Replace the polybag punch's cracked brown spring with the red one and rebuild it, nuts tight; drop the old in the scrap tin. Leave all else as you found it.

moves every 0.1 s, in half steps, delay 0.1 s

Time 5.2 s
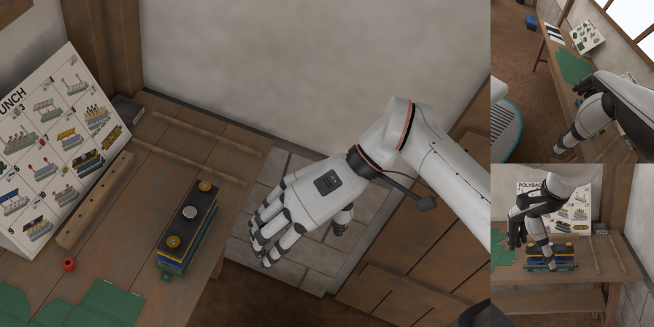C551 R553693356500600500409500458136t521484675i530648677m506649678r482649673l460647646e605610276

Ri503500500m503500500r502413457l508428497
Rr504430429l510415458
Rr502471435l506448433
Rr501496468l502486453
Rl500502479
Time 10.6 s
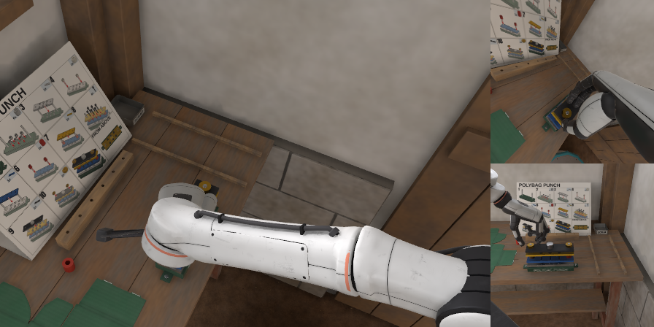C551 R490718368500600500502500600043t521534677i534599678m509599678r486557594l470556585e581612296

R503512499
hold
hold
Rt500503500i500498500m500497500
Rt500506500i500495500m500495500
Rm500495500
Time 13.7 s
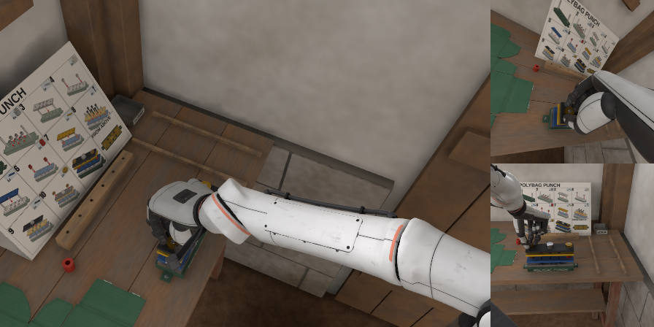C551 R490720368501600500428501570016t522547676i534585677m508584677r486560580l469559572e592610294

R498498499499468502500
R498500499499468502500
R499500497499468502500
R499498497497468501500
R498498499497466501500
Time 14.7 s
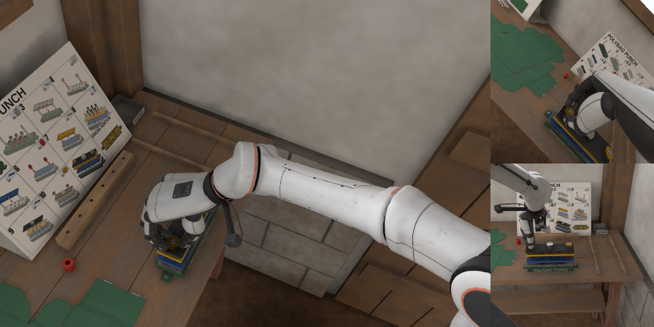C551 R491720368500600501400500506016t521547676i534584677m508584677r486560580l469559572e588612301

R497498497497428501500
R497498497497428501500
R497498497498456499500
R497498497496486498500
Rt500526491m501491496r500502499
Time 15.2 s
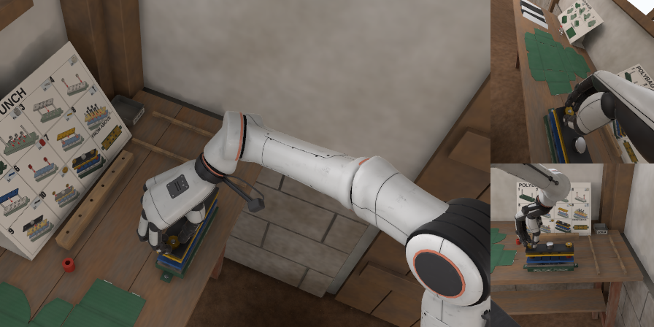C551 R490721368500600501410500457016t522546676i534584677m508583677r486560580l469559572e580617313

hold
Rt500519495i498492498m500493498r500501500
Rt500506498i499498499m499498499r500499500
Rt500499500i500501500m499500500
Ri500502500m500501500
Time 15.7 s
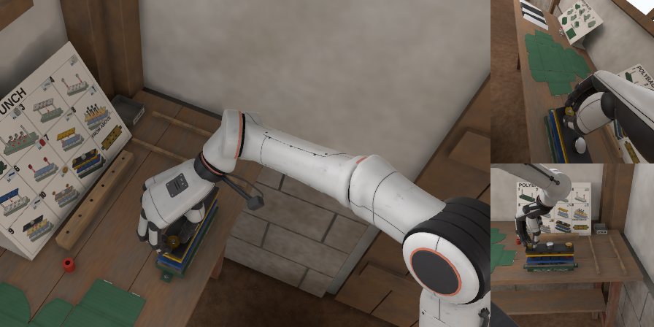C551 R490720368500600500410500457018t522544676i534585677m508584677r486561579l469559573e579617314

Rt500500499i500502500m500502500
Rt500500499i500503500m500503500
Rt500498500i500505500m500506500r500499502l500499502
Rt500497500i500505500m500506500r500498506l501497504
Rm501505500l501497508
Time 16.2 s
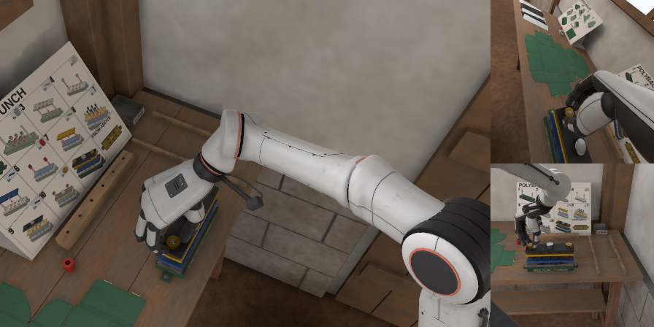C551 R490720368500600500410500457027t521541676i534590677m508589677r486559581l469559574e579617314

Ri500502501r500498509l500499505
R501498498t500501501m501501501l500500503
R493496495r500499506l501500502
R485494494t500501500l501500502
R479496502500502500500r499500502l501500502
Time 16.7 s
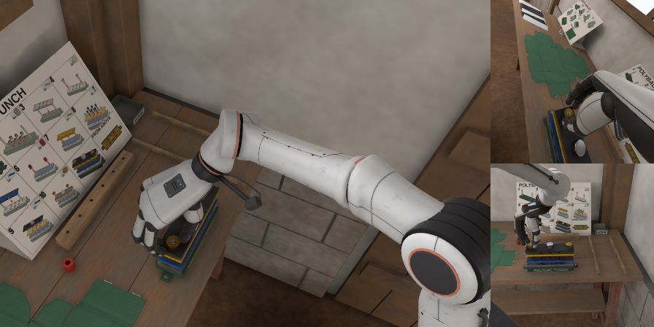C551 R489720368500600500410500457034t521538677i534593678m509593678r486557592l469556581e579617314

R475498511500504500500l500500502
R472498509502506501500t499507499l500500502
R470500498502506501500t499509499l500499502
R473500486499506502500t501510499
R477500477499506502500t503511498
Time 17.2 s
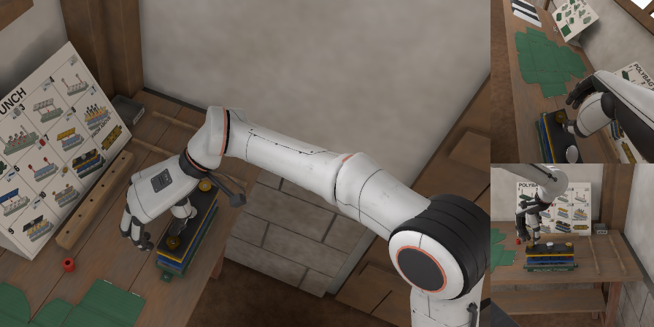C551 R482720370501600500408501461036t518536677i534593678m509593678r486557593l469556584e576619316

R488500468500508500500t505509498l501500500
R499500467500508500500t506505499
R513500471499506502500t507500500
R522502475499506502500t505497501
R525500487500508500500t501495502
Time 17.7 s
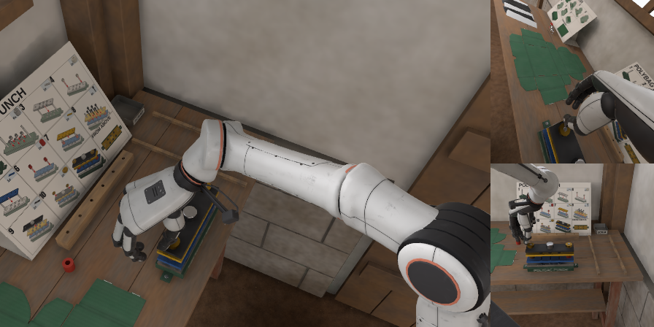C551 R481720363500600500406500466025t523547675i534593678m509593678r486557593l470555584e577617312

R529500498500506500500t500493502
R529500508500506500500t499490502
R524500519500506500500t497488502
R516500529500506500500t495489502
R507500534501506498500t493491502
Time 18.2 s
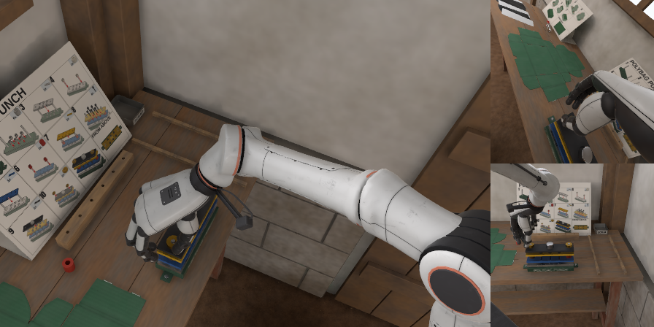C551 R487719364500600500404499472029t527542676i534593678m509593678r486557593l470555584e582615308

R494502533501506498500t492495501
R482500525500506500500t493500500
R476498516502506501500t496504499
R472498505502506501500t498506499
R472498494502506501500t501508498
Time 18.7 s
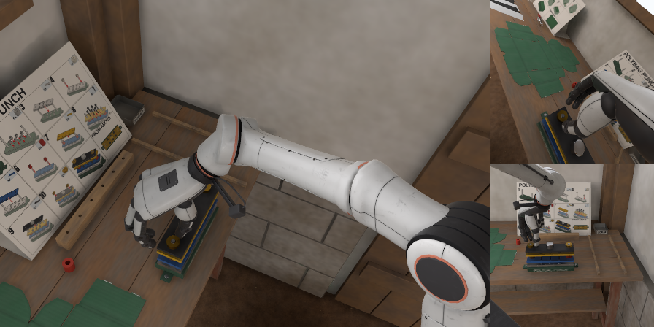C551 R484720371500600500402500478039t517533678i534593678m509593678r486557593l470555584e580616312

R476500485502506501500t503507499
R483500473500506500500t505508499
R492500468499506502500t507507499
R506500467499506502500t510504500
R516500468500508500500t513501501
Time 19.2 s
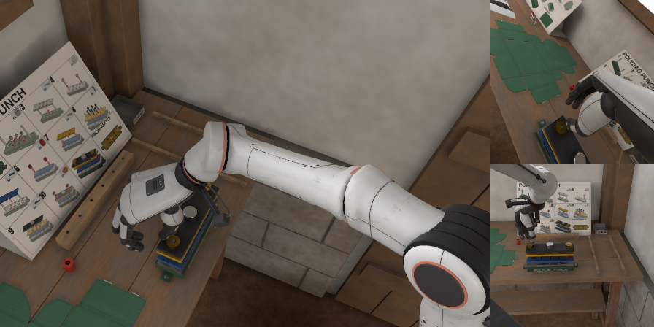C551 R479720367500600500401500483026t513545675i534593678m509593678r486557593l470555584e579616310

R528498477500508500500t512495502
R531498490500506500500t506493502
R531500505500508500500t503491502
R527500514500508500500t498494501
R519500521500506500500t495497500
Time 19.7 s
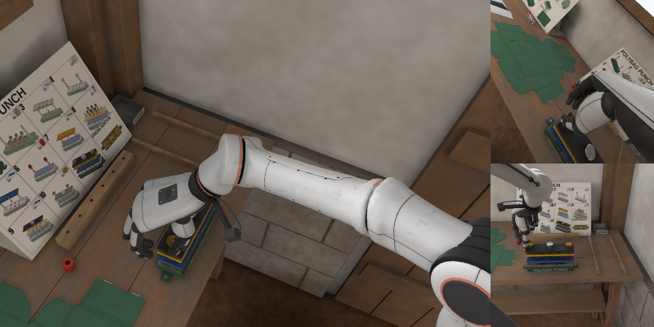C551 R486720364500600500400500490029t529542677i534593678m509593678r486557593l470555584e584613305

R509498528500504500500t493497500
R500498530500506500500t492500500
R489498530501506498500t491502500
R478498521501506498500t493506499
R471498511502506501500t496508498
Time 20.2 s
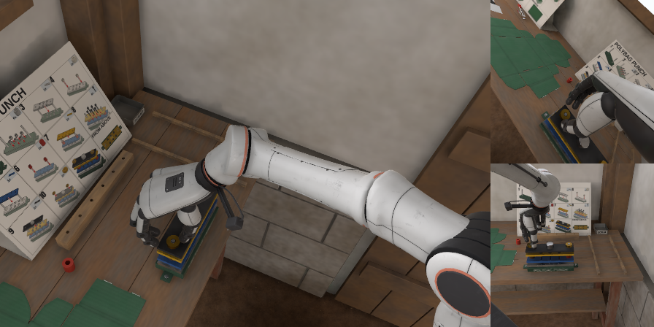C551 R487720371500600499400500496038t520533678i534593678m509593678r486557593l470555584e584614307

R470498500502504501500t499509498
R471498487502506501500t503509498
R477498477502506501500t505508499
R487498470499506502500t507506500
R499498467499506502500t508502501
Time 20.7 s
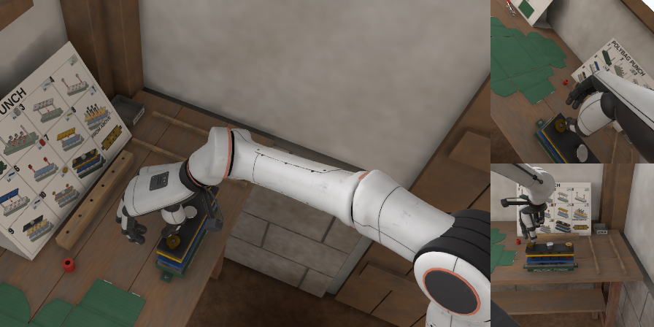C551 R480720370500600500400500501027t514544675i534593678m509593678r486557593l470555584e581615308

R512500468500508500500t509498501
R521498477500506500500t507494501
R526500485500506500500t505492502
R531500498500506500500t502489502
R530498507500506500500t498490502
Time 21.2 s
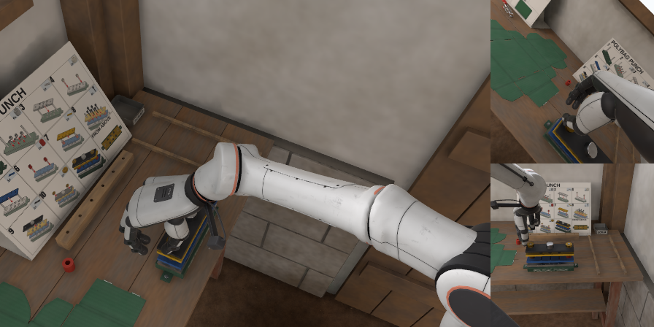C551 R483719364500600500400500508025t527546675i534593678m509593678r486557593l470555584e585613303

R525498518500506500500t495491502
R517500527501506498500t494493501
R505500533501506498500t493496501
R493500530500506500500t493500500
R482498525500506500500t494504499
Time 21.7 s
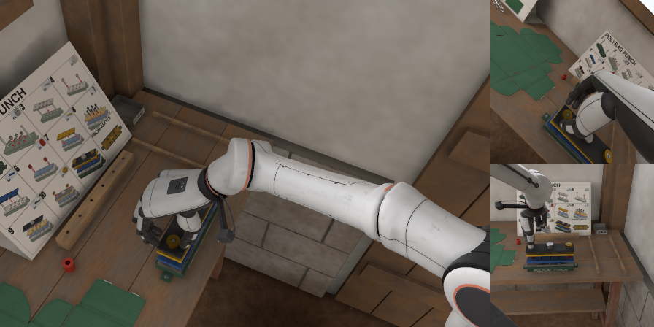C551 R488720370500600500401500514039t522532678i534593678m509593678r486557593l470555584e587612303

R476498516503506499500t497506499
R472498505503506499500t499509498
R470496493502506501500t502510498
R475498482499506502500t505510498
R481498474499506502500t508509499
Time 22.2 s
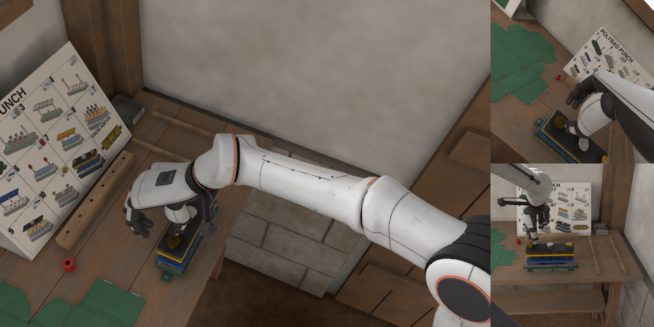C551 R481719373500600500402500519034t513538676i534593678m509593678r486557593l470555584e583614306

R493498466500506500500t510505500
R503498462500506500500t512501501
R517498470500508500500t510495502
R524500480500508500500t505493502
R531502490500506500500t502490503
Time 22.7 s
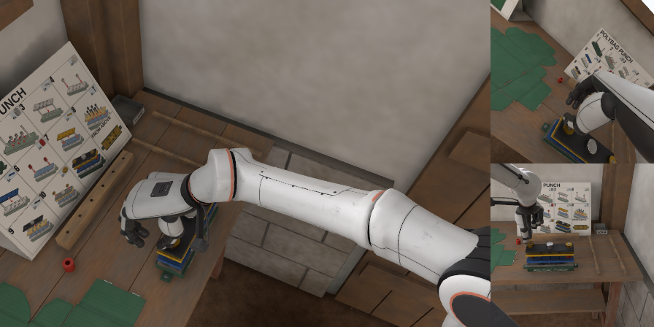C551 R481719366500600500403500525022t526549675i534593678m509593678r486557593l470555584e585612302

R530500500500506500500t498491502
R527498514500506500500t497494501
R520498520501504498500t494495501
R511498514501502498500t494498500
Rt494501499
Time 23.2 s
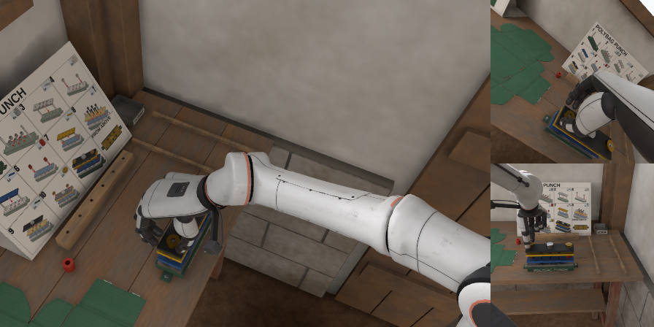C551 R488719368500600500405500530036t525535678i534593678m509593678r486557593l470555584e589611299

R500498500500500500500t495503499
Rt497504499
Rt498505499
R499500502t499506499
R498500514500502500500t500506499
R496498524500504500500t500507499
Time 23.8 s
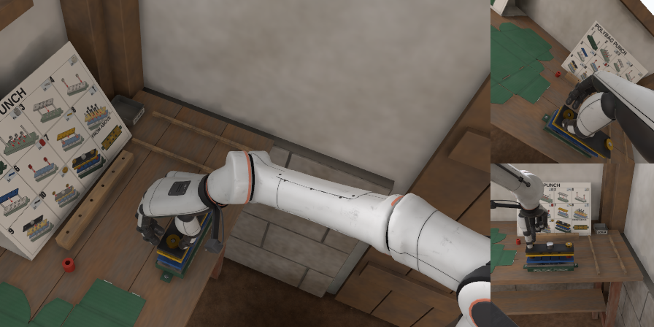C551 R488719369500600500405500530036t519535677i534593678m509593678r486557593l470555584e589611299

R486498527500506500500t501508499
R478498521502506501500t501510498
R471498511502506501500t503511498
R470498500500506500500t505511498
R472498485500506500500t507509499
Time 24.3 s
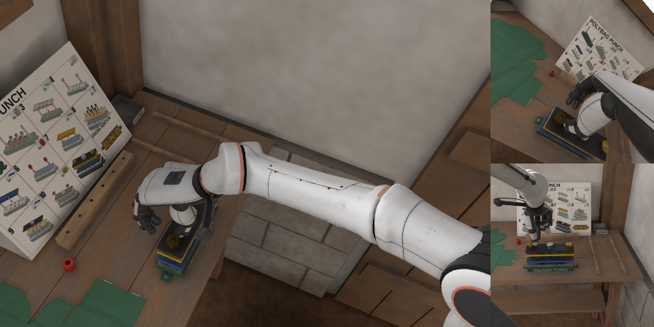C551 R485719375500600500406500535033t516538676i534593678m509593678r486557593l470555584e585613303

R478500475500506500500t508504500
R490500469501506503500
R501500468501506503500t506496501
R514498473500506500500t502494501
R520500478500506500500t500492501
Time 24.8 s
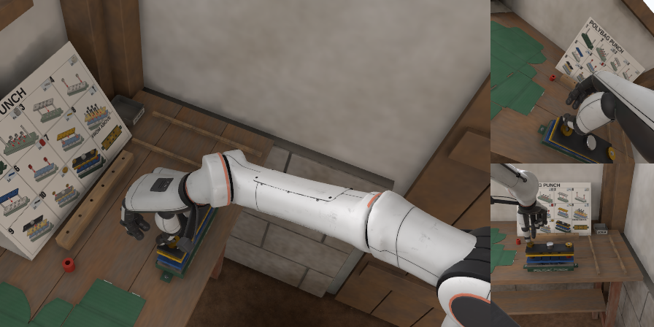C551 R480719369500600500408500540023t524548675i534593678m509593678r486557593l470555584e585612301

R527500488500506500500t498490502
R532500497500504500500t497491502
R531500509500504500500t495491502
R526500520501506498500t494493501
R516498529501506498500t493497500
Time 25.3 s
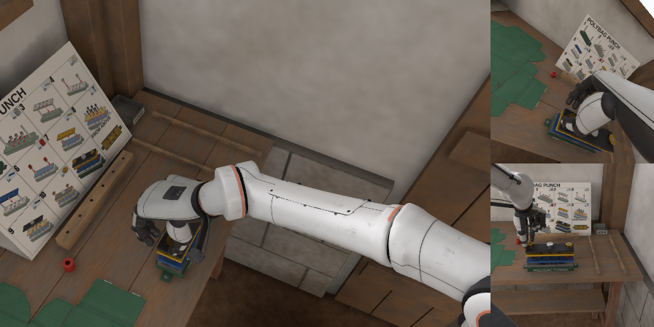C551 R486719367499600500410499544033t526539677i534593678m509593678r486557593l470555584e590611297

R504498530
R492498527500504500500t497503499
R483498523500506500500t499505499
R477500514500506500500t501506499
R472500503500506500500t504507499
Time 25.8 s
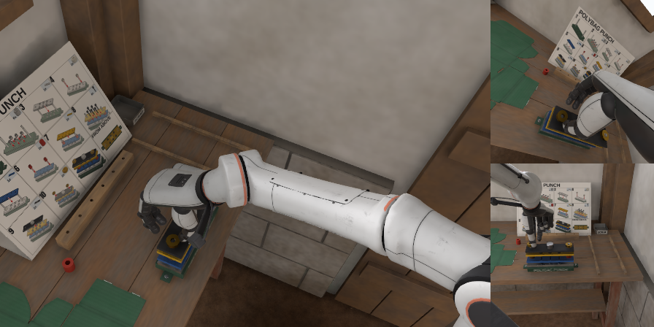C551 R487719375500600500413500549037t516534677i534593678m509593678r486557593l470555584e588612300

R474498491502506501500t506507500
R478500481502506501500t506504500
R484498471500506500500t510503501
R494500464500506500500t511497501
R508500466500506500500t505493502
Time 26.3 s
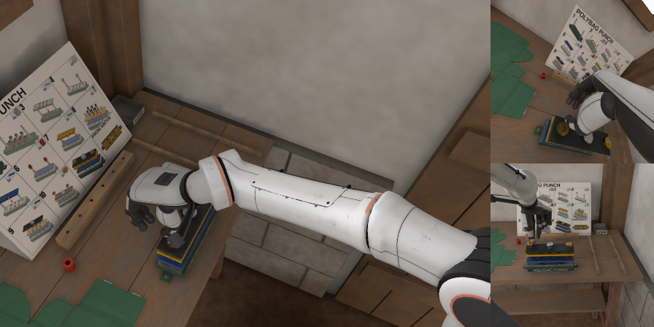C551 R480719373500600500415500553024t520548675i534593678m509593678r486557593l470555584e585612301

R518500473500506500500t502491502
R527500483500506500500t498492501
R529498493500506500500
R530498507500504500500t496497500
R526498511500504500500t496497500i500502500m500503500
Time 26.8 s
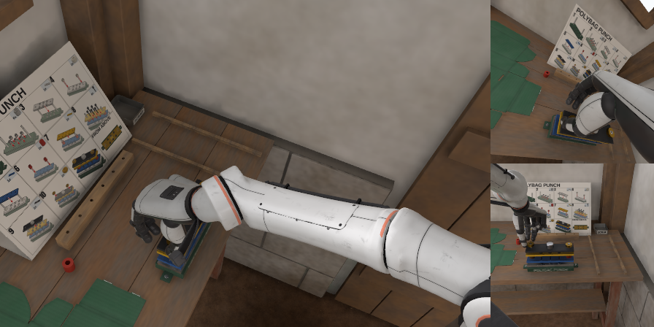C551 R485719367500600500418500558034t526538677i534593678m509593678r486557593l470555584e590611296

R523500503t496499500
R517500492t497500500m500502500
R510500491t499502500
hold
hold
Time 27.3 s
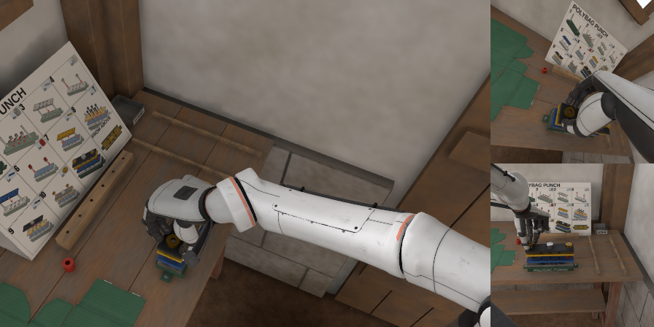C551 R490719368499600500419499559038t521535677i534595678m509595678r486557593l470555584e593610294

Rt500501500
R503498499502500501500
R503498499503500503500t500504500i500496500m500496500
R503498497t500507500i500494500m500494500
Ri500494500m500494500
